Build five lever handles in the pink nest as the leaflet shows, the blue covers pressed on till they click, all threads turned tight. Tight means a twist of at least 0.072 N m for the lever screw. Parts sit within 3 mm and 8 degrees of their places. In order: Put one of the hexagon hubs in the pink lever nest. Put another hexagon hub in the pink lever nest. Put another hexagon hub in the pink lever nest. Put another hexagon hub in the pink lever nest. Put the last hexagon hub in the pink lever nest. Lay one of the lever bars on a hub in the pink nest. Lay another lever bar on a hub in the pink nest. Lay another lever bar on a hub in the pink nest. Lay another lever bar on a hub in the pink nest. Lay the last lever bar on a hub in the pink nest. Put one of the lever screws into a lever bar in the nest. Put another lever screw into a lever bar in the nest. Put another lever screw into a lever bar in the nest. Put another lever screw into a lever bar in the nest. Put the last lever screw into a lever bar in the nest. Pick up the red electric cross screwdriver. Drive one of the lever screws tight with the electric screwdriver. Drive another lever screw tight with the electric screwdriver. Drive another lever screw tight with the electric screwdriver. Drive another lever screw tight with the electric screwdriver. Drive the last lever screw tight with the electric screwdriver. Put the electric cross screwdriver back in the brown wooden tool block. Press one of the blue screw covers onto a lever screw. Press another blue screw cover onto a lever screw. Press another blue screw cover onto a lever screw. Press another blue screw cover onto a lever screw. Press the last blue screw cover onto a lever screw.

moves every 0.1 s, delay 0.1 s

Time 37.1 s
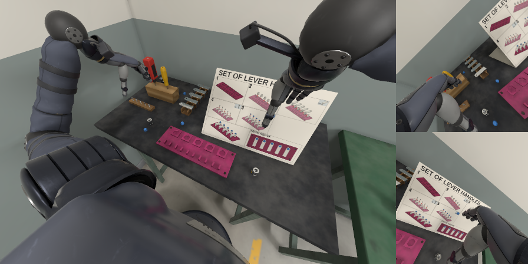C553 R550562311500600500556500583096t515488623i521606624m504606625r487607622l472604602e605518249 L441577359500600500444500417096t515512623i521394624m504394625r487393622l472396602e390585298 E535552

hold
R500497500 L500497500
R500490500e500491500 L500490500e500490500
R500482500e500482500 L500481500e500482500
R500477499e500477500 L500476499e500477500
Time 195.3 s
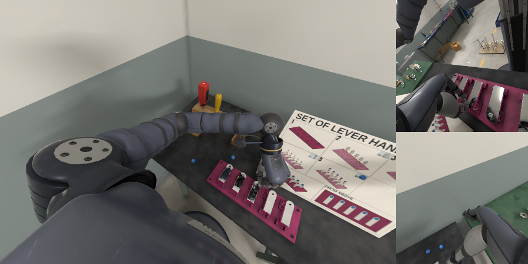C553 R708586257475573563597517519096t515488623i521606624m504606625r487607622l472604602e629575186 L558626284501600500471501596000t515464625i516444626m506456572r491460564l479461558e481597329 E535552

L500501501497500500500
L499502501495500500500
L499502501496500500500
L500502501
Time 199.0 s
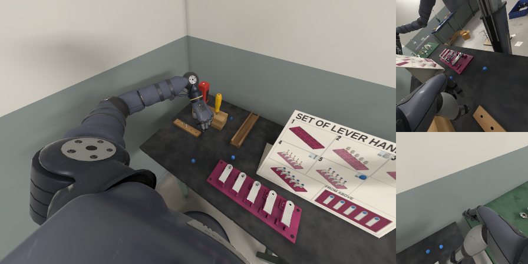C553 R708586256475573563597517519096t515488623i521606624m504606625r487607622l472604602e629575186 L501628350501600499445501583008t515470625i515437625m506456574r491460566l479461559e425584332 E535552

L462511532501493501500
L467510526501495500500
L477508518501496500500
L486506510
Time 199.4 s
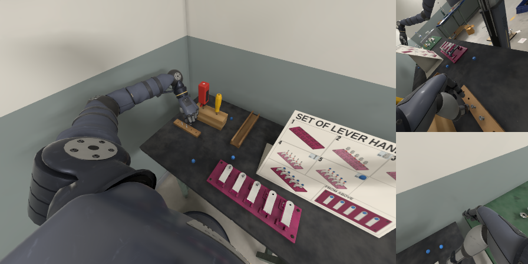C553 R708586256475573563597517519096t515488623i521606624m504606625r487607622l472604602e629575186 L486632362501600500437501578008t515470625i515437625m506456574r491460566l479461559e418581330 E535552

L494503504500499501500
hold
hold
hold
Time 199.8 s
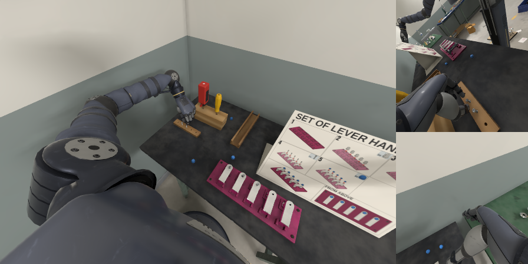C553 R708586256475573563597517519096t515488623i521606624m504606625r487607622l472604602e629575186 L483634364500600500436500577008t515470625i515437625m506456574r491460566l479461559e417581329 E535552

hold
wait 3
L502505497
L503510496
L502512497
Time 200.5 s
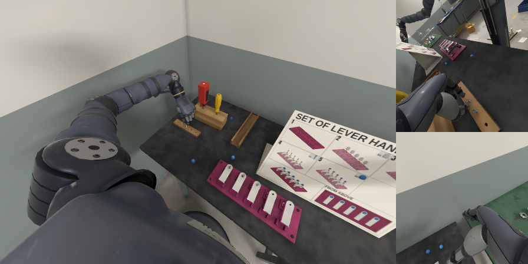C553 R708586256475573563597517519096t515488623i521606624m504606625r487607622l472604602e629575186 L484634364500600500436500577008t515470625i515437625m506456574r491460566l479461559e417581329 E535552

L501510499
L500506500
hold
hold
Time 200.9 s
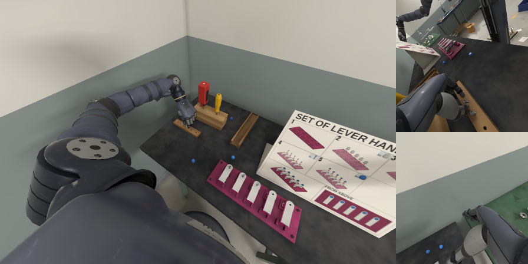C553 R708586256475573563597517519096t515488623i521606624m504606625r487607622l472604602e629575186 L484638363500600500436500577008t515470625i515437625m506456574r491460566l479461559e418583329 E535552

hold
L500500500t500493499i500504500
hold
Li500504500
Lt500496500i500504500
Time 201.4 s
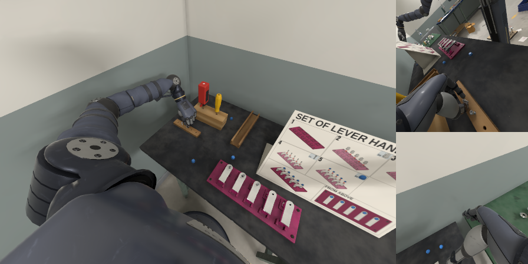C553 R708586256475573563597517519096t515488623i521606624m504606625r487607622l472604602e629575186 L484638363500600500436500577001t515464624i516441625m506456574r491460566l479461559e418583329 E535552

Li500504500
Lt501500500i500501500
Lt500500499i500501499m500500499r499500499
Ll500500499
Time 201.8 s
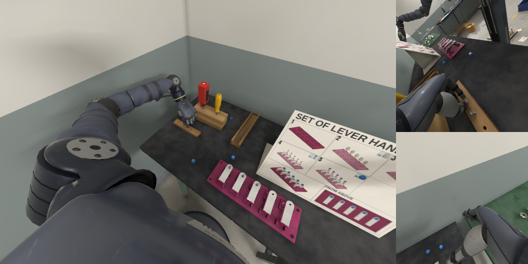C553 R708586257475573563597517519096t515488623i521606624m504606625r487607622l472604602e629575186 L484638363500600500436500577000t515464625i516442626m506456574r491460566l479461559e418583329 E535552

Lt500497499i500503499m500500498r500500498
hold
hold
L500494500i500502500l500500499
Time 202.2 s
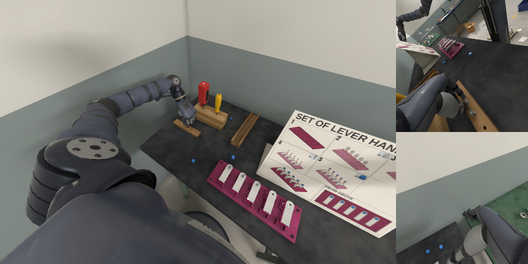C553 R708586256475573563597517519096t515488623i521606624m504606625r487607622l472604602e629575186 L484638363500600500436500577000t515463624i516442625m507456572r490460564l479461558e418583329 E535552

L502488499
L510484492500501500500t500498500
L520484484500502500500
L533486474500504499500e509501505
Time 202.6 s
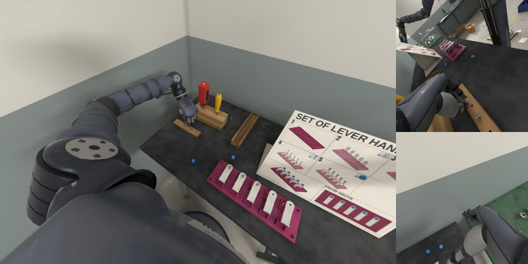C553 R708586256475573563597517519096t515488623i521606624m504606625r487607622l472604602e629575186 L487633361500600500437500578000t515463624i516442626m507456572r490460564l478461557e418582329 E535552

L542489466500504499500e514504506
L546491462500504500500
L546493461500504500500
L545493460500504500500
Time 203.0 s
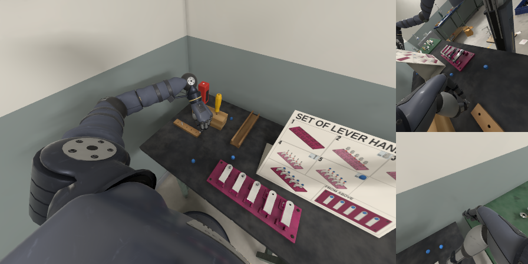C553 R708586257475573563597517519096t515488623i521606624m504606625r487607622l472604602e629575186 L505629347500600500442500581000t515463624i516442626m507456572r490460564l478461557e424584332 E535552

L545493459499504500500
L545493459499504499500
L545493459500504499500e537508506
L544493458500503499500
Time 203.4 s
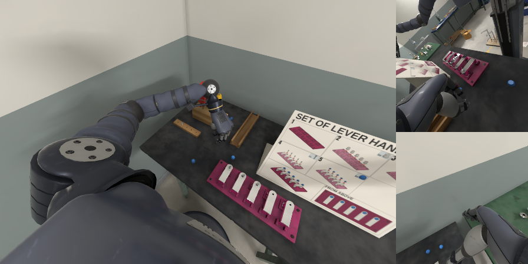C553 R708586256475573563597517519096t515488623i521606624m504606625r487607622l472604602e629575186 L525626329500600500447500585000t515463624i516442626m507456572r490460564l478461557e438589334 E535552

L543493457500503500500
L543494457
L543494457
L542496456
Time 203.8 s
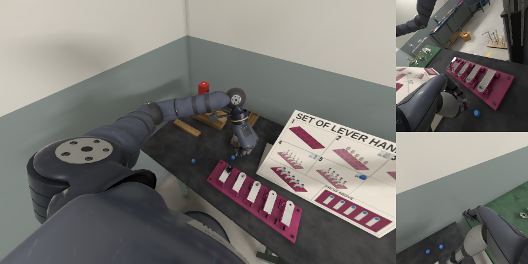C553 R708585256475573563597517519096t515488623i521606624m504606625r487607622l472604602e629574186 L544623311500600500450500586000t515463624i516442626m507456572r490460564l478461557e456592336 E535552

L541498455
L539501454500499499500
L536503453500498499500
L529506456500498499500
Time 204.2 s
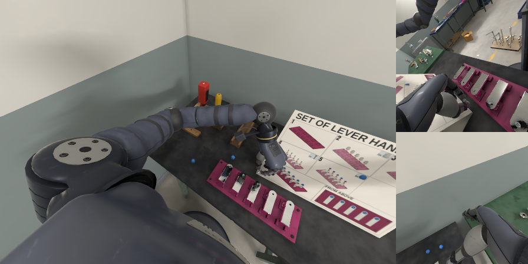C553 R708586256475573563597517519096t515488623i521606624m504606625r487607622l472604602e629574186 L562623291500600500449500586000t515463624i516442626m507456572r490460564l478461557e476595332 E535552

L521507462
L513506472500499499500
L506505483e508501495
L502503492
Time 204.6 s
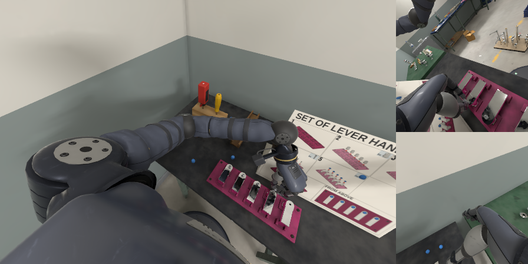C553 R708586257475573563597517519096t515488623i521606624m504606625r487607622l472604602e629574186 L570625277500600500447500585000t515463624i516442626m507456572r490460564l478461557e488598326 E535552

hold
hold
hold
hold
L499499501495500499500
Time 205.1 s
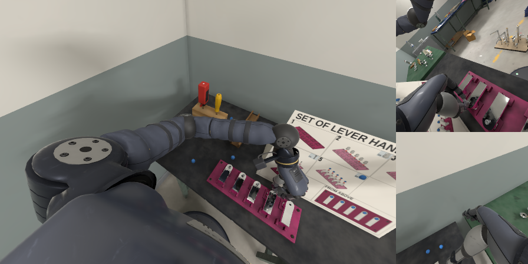C553 R708586256475573563597517519096t515488623i521606624m504606625r487607622l472604602e629575186 L570626276501600500447500585000t515463624i516442626m507456572r490460564l478461557e489597325 E535552

L499500502492500499500
L500501502494500499500
L500502501
L500503500
